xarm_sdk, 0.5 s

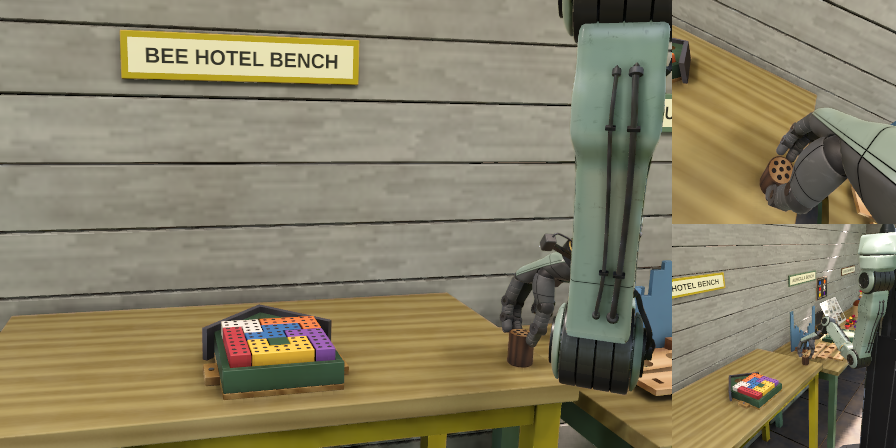R 73 -477 63, 22 9 -97, 36 -93 0, 47, tips 20 22 149, 31 89 150, 8 88 150, -13 48 80. Base. Camera 283 715 460, 11 -98 -18, -99 -11 2
arm.set_servo_cartesian([72.9, -477.1, 62.9, -179.9, -13.7, 21.1])
arm.set_gripper_position(346)
arm.move_thumb(19.6, 22.5, 148.8)
arm.move_index(30.8, 88.5, 150.0)
arm.move_middle(8.4, 88.4, 149.9)
arm.move_ring(-13.3, 48.2, 80.2)
base.move(0.0, 0.0, 0.0)

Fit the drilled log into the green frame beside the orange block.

arm.set_servo_cartesian([72.8, -477.2, 58.7, -180.0, -13.6, 21.3])
arm.set_gripper_position(169)
arm.move_thumb(21.2, 42.4, 145.2)
arm.move_index(30.0, 76.2, 148.2)
arm.move_middle(7.9, 76.3, 147.4)
arm.move_ring(-13.3, 48.2, 77.2)
